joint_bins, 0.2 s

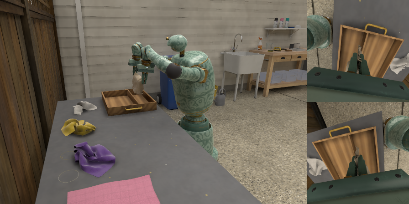R joints 126 35 -82 110 146 -123 30, 499 -125 193, 14 1 -99, -99 0 -14, 5. L joints 122 34 -77 110 148 -130 35, 496 124 192, 14 0 -99, 99 -1 14, 7. Torso joints 164. Base. Camera 907 1534 563, -30 -89 -33, -95 32 0

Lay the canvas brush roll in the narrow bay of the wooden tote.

127 129 127 130 129 129 129 10 127 129 127 130 129 129 129 13 128 128 128 128
